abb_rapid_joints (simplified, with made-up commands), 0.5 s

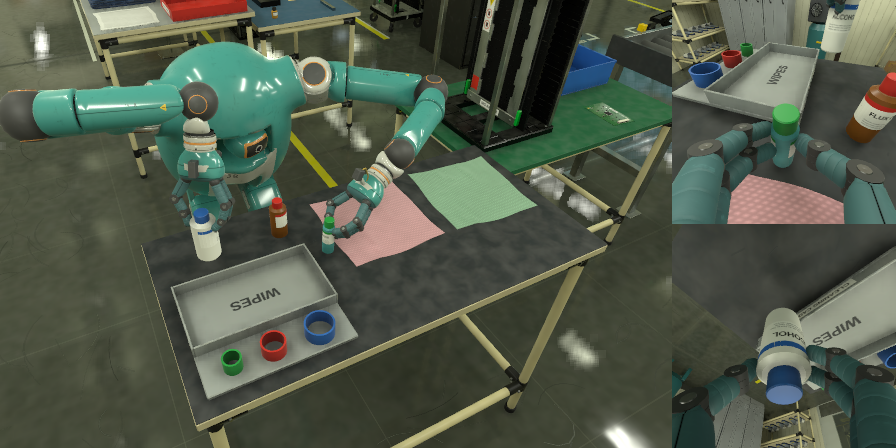R joints 144 73 -86 120 99 -96 20, 483 -187 158, 28 -20 -94, 57 82 0, 42, tips 0 -31 145, 12 28 147, -12 28 147. L joints 80 82 -51 117 -59 31 -132, 519 88 63, 24 -85 -47, -96 -26 -1, 18, tips 0 19 145, 12 -19 147, -12 -14 146. Torso joints 323. Base. Camera 1265 -288 798, -67 34 -66, 45 89 1
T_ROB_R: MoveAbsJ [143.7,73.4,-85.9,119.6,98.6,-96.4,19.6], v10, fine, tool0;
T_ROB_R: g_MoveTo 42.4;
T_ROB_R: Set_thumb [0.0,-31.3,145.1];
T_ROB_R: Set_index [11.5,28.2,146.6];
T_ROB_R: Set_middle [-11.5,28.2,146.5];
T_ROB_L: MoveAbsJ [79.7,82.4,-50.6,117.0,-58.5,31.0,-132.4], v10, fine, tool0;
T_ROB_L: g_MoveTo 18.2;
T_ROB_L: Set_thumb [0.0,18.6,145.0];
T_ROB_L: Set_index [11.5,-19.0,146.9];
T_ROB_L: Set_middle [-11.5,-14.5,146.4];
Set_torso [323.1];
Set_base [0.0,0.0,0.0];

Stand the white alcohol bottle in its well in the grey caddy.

T_ROB_R: MoveAbsJ [139.5,57.4,-86.3,93.0,92.3,-89.4,-7.4], v300, fine, tool0;
T_ROB_R: g_MoveTo 27.9;
T_ROB_R: Set_thumb [0.0,-12.2,139.6];
T_ROB_R: Set_index [11.5,12.6,142.7];
T_ROB_R: Set_middle [-11.5,12.7,142.7];
T_ROB_L: MoveAbsJ [79.7,82.5,-50.6,117.1,-58.5,31.0,-132.4], v10, fine, tool0;
T_ROB_L: g_MoveTo 3.0;
T_ROB_L: Set_thumb [0.0,1.4,138.0];
T_ROB_L: Set_index [11.5,-3.0,140.9];
T_ROB_L: Set_middle [-11.5,-2.5,141.4];
